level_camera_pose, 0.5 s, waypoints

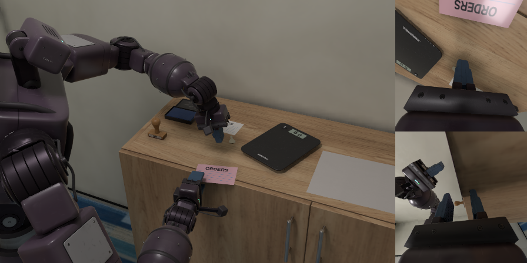R -43 941 1124, 27 1 96, 0 100 -1, 36. L 30 875 1261, 28 96 -2, -92 27 27, 0. Camera 940, -3 56 83, 100 5 0
R489735531527501596500600499036 L507719565528596498408527527000

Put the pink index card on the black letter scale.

L513720572518597486437522574000
